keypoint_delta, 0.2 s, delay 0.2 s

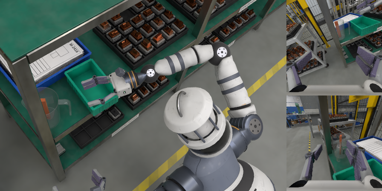R -74 1006 576, -93 19 -33, -32 5 94, 70. L -94 1010 263, -54 40 74, 84 31 44, 120. Camera 1737, 10 86 50, 99 -12 0

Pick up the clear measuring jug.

R470512466469511553509503551 L500500500500500500500500500
